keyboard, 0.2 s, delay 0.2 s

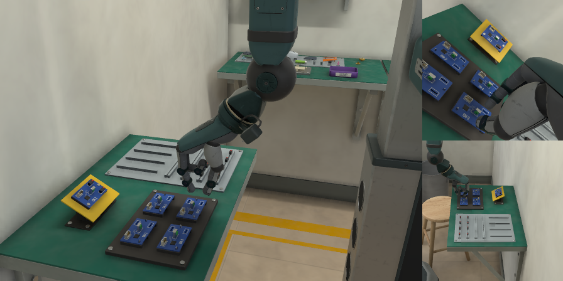R -21 369 617, 0 100 0, -95 0 32, 5, tips 15 33 124, 15 62 126, 7 43 74. Base. Camera 427, 0 41 91, 100 0 0

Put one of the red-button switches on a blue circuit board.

> a1 f1 s4 i6 q18 l10 x1
